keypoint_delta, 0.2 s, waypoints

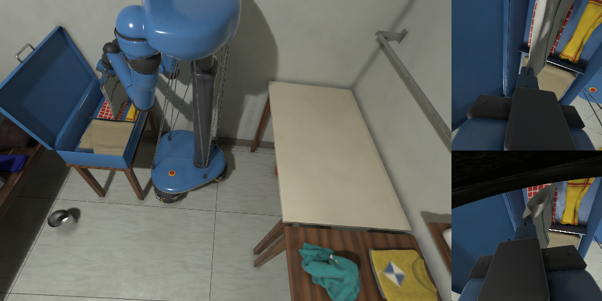R -607 889 1246, -45 90 1, 89 45 -3, 2. L -615 890 1078, -45 89 1, 89 45 -4, 2. Base. Camera 1215, 8 81 58, 99 -10 0

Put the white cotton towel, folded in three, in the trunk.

R489507500506503501498498501 L488507499499498501507503501
